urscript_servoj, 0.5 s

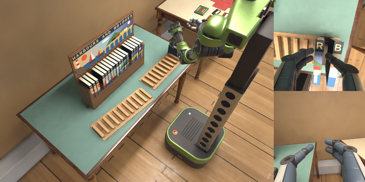R joints 56 -4 90 90 -96 -5, 498 -441 236, 100 -1 0, -1 -100 0, 29, tips 0 -24 146, 12 23 147, -12 22 147. L joints -44 31 61 24 -66 127, 505 -230 123, 8 8 -99, -1 -100 -8, 29, tips 0 24 145, 12 -22 146, -12 -23 146. Torso joints 717. Base. Camera -188 1138 1480, 37 -46 -80, -78 -63 0
servoj([0.9801, -0.0761, 1.5626, 1.5668, -1.6731, -0.0839]) # right
rq_move(196) # right
set_thumb([0.000, -0.024, 0.146]) # right
set_index([0.012, 0.023, 0.147]) # right
set_middle([-0.012, 0.022, 0.147]) # right
servoj([-0.7727, 0.5390, 1.0691, 0.4271, -1.1452, 2.2175]) # left
rq_move(195) # left
set_thumb([0.000, 0.024, 0.145]) # left
set_index([0.012, -0.022, 0.146]) # left
set_middle([-0.012, -0.023, 0.146]) # left
set_torso([0.717])
set_base([0.000, 0.000, 0.0000])

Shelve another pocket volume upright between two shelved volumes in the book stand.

servoj([0.9806, -0.0752, 1.5612, 1.5671, -1.6739, -0.0842]) # right
set_middle([-0.012, 0.023, 0.147]) # right
servoj([-0.7474, 0.6030, 0.9141, 0.5008, -1.1334, 2.1919]) # left
rq_move(243) # left
set_thumb([0.000, 0.015, 0.144]) # left
set_index([0.012, -0.016, 0.146]) # left
set_middle([-0.012, -0.014, 0.146]) # left
set_base([0.000, 0.000, -0.0002])
